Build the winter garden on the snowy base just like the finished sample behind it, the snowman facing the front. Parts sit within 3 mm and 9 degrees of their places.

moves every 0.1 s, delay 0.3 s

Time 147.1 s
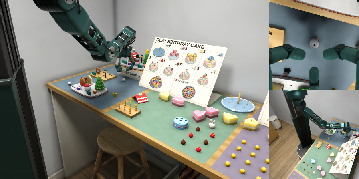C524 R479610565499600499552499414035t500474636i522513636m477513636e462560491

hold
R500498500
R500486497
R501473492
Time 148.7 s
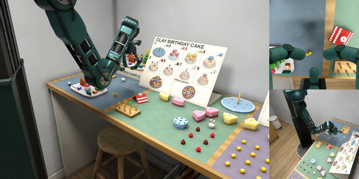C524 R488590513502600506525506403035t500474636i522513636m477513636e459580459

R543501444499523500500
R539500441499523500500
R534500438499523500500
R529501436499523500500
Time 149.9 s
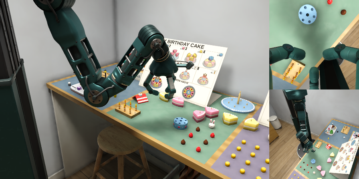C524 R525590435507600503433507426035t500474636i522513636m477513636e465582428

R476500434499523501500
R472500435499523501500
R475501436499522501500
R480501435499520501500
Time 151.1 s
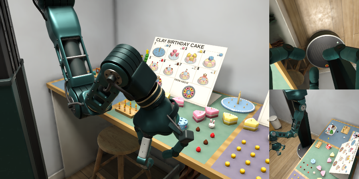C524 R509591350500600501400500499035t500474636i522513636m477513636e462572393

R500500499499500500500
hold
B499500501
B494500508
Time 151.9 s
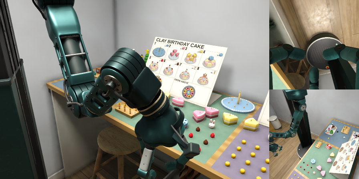C524 R509591346500600500400500500035t500474636i522513636m477513636e462571392

B447497565
B444497571
R500500500 B443496573
R500500500 B444496572
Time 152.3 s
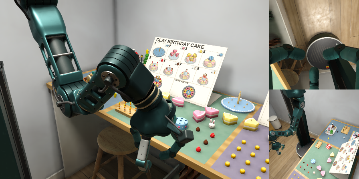C524 R505591355500600500401500484035t500474636i522513636m477513636e449571393

B447497567
B454497557
B463498548
B473499535
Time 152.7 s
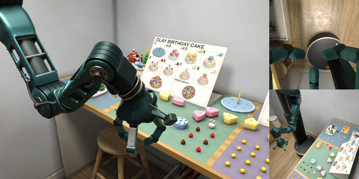C524 R497591366500600500406500465035t500474636i522513636m477513636e437571392

R502501501 B483499520
B494499510
R501500500 B502499507
B508500515
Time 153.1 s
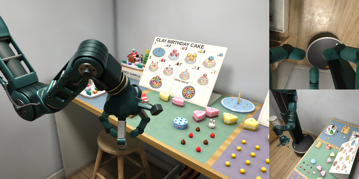C524 R489591372500600500412500452035t500474636i522513636m477513636e427571389

B512500527
B516500537
B519500545
R500500502 B523501553
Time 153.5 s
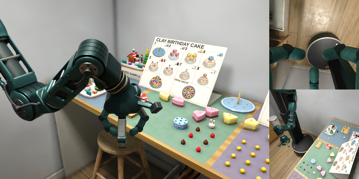C524 R490591375500600500414500449035t500474636i522513636m477513636e427571390

B526501561
B529501567
B531502573
R500500501 B534502579
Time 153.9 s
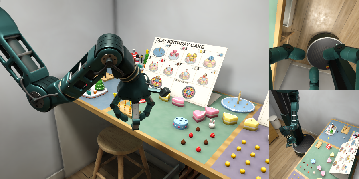C524 R497591396500600500421500439035t500474636i522513636m477513636e432571404

B535503582
B537503585
B537503585
B538503585
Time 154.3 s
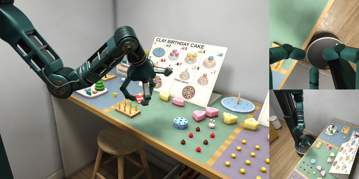C524 R503591433500600500435500424035t500474636i522513636m477513636e437571428

B537503584
B536503582
B535503578
B533503573
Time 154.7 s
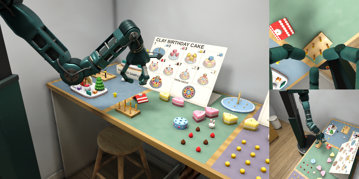C524 R499591478500600500455500411035t500474636i522513636m477513636e437571457

B530503567
B528503561
B525502552
B521502543
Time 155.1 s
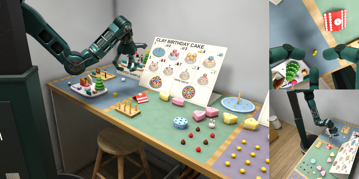C524 R486591519500600500477500403035t500474636i522513636m477513636e430571483

B517502536
R501500498 B513501528
B508501518
B504501509
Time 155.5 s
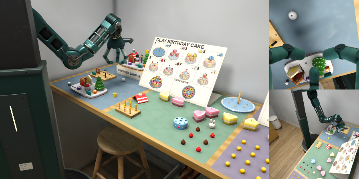C524 R470591546500600500494500400035t500474636i522513636m477513636e422571501

R501499498
hold
hold
hold
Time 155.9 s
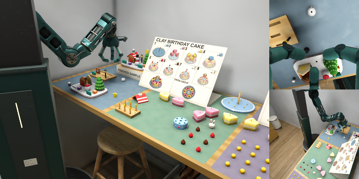C524 R464591554500600500500500400035t500474636i522513636m477513636e418571507

R501500502 B500500500
R510501507500496500500
R520505514500491500500
R528515520500485500500
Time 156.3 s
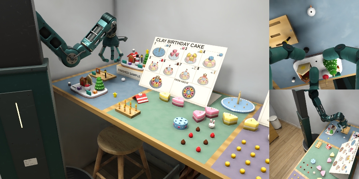C524 R464591554500600500500500400035t500474636i522513636m477513636e418571507

R532525522500479500500
R526533518501478500500
R516538511501481499500
R507534505501487499500
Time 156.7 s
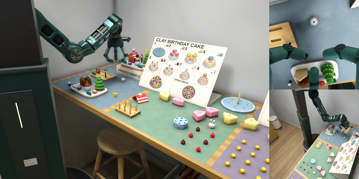C524 R472594559500600499512499401035t500474636i522513636m477513636e424566510

R502525502501493499500
R500513500
R499506500
R500501500500500500500
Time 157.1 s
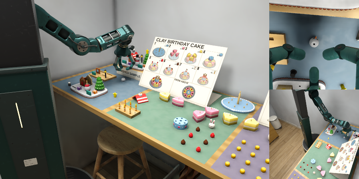C524 R479609565499600499538500408035t500474636i522513636m477513636e431558514

hold
hold
R499510500
R499520500
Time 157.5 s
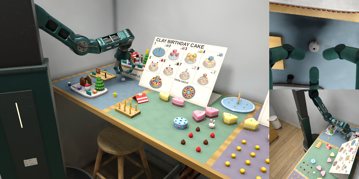C524 R480612565500600500540500408035t500474636i522513636m477513636e431558514

R499526500
R500525500
R500520500
R501513500
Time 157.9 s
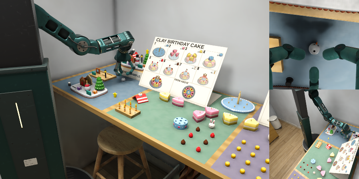C524 R479617565500600500540500408035t500474636i522513636m477513636e430558514

R500507500
hold
hold
hold
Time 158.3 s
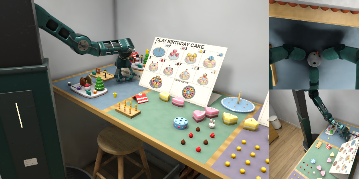C524 R479625565500600500540500408035t500474636i522513636m477513636e431557514

Rt500506500i495497500m505497500
Ri491495500m509495500
Ri496498500m504498500
Rt500503501i496498500m505497500
Rt500498500i499499499m501499499
